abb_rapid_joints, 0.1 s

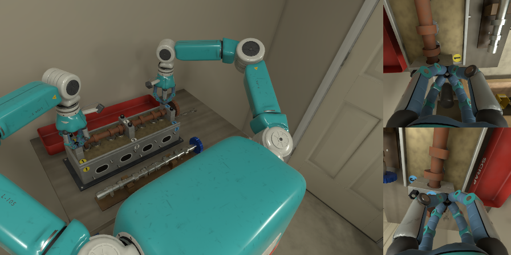R joints 121 57 -107 85 123 -80 79, 520 -225 166, 0 0 -100, 82 -57 0, 8, tips 0 -10 123, 12 0 123, 0 11 123, -11 0 123. L joints 107 52 -80 94 -70 92 -76, 474 152 166, 0 1 -100, -77 -64 -1, 10, tips 0 12 123, 11 0 123, 0 -12 123, -11 0 123. Torso joints 335. Base. Camera -132 300 732, 52 -57 -64, -66 -74 12
T_ROB_R: MoveAbsJ [120.9,56.5,-107.2,85.2,122.6,-80.1,78.6], vmax, fine, tool0;
T_ROB_R: g_MoveTo 8.3;
T_ROB_R: Set_thumb [0.0,-10.4,122.9];
T_ROB_R: Set_index [11.7,0.0,122.8];
T_ROB_R: Set_middle [0.0,11.3,122.7];
T_ROB_R: Set_ring [-10.8,0.0,123.3];
T_ROB_L: MoveAbsJ [107.3,52.3,-79.8,94.2,-70.1,91.6,-75.7], vmax, fine, tool0;
T_ROB_L: g_MoveTo 10.3;
T_ROB_L: Set_thumb [0.0,11.7,123.1];
T_ROB_L: Set_index [10.7,0.0,123.1];
T_ROB_L: Set_middle [0.0,-12.1,122.7];
T_ROB_L: Set_ring [-11.1,0.0,123.4];
Set_torso [334.6];
Set_base [0.0,0.0,0.0];

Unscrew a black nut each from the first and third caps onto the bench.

T_ROB_R: MoveAbsJ [118.8,57.0,-103.6,85.1,120.6,-82.0,51.5], vmax, fine, tool0;
T_ROB_R: g_MoveTo 0.0;
T_ROB_R: Set_thumb [0.0,-0.2,117.4];
T_ROB_R: Set_index [-3.5,0.0,114.5];
T_ROB_R: Set_middle [0.0,-3.2,114.5];
T_ROB_R: Set_ring [5.2,0.0,114.6];
T_ROB_L: MoveAbsJ [110.0,52.8,-83.6,94.2,-67.8,89.0,-48.8], vmax, fine, tool0;
T_ROB_L: g_MoveTo 0.0;
T_ROB_L: Set_thumb [0.0,4.5,119.3];
T_ROB_L: Set_index [0.5,0.0,117.9];
T_ROB_L: Set_middle [0.0,-2.1,116.9];
T_ROB_L: Set_ring [0.0,0.0,117.5];
